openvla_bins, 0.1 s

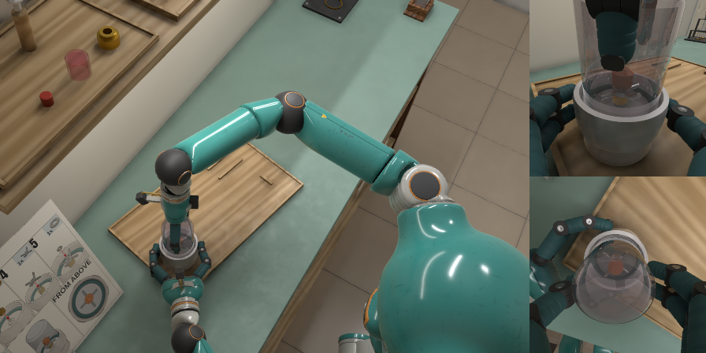R -193 120 1361, -7 59 80, 1 -81 59, 64, tips 0 -45 145, 12 37 147, -12 36 147. L -201 170 1411, -19 -71 68, 98 -11 16, 84, tips 0 54 145, 12 -48 147, -12 -48 147. Base. Camera 1321, 9 -57 -82

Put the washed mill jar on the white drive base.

128 128 128 128 131 133 100 128 128 128 128 128 128 128 128 128 128 128 128 128 128 128 141 128 128 128 128 128 128 128 128 128 128 128 128
